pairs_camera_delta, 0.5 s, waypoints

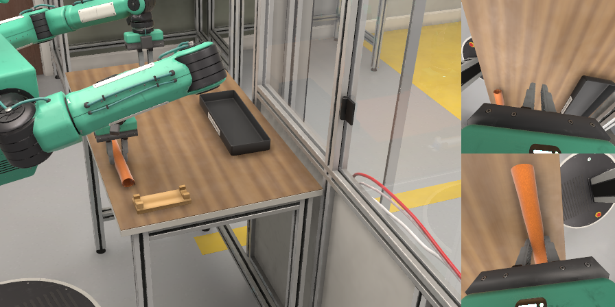R -310 12 1860, -1 84 53, -94 18 -29, 26. L -256 -253 2061, 5 93 35, 95 -16 28, 13. Base. Camera 1826, 2 -84 -53

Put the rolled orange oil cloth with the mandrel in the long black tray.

R: position x=+31 y=-78 z=-23 rotation rx=+0.0 ry=+0.0 rz=-0.1 grip=-10 | L: position x=+0 y=+0 z=-1 rotation rx=+0.1 ry=+0.0 rz=+0.0 | base forward=+0 left=+0 turn_left=+0.0
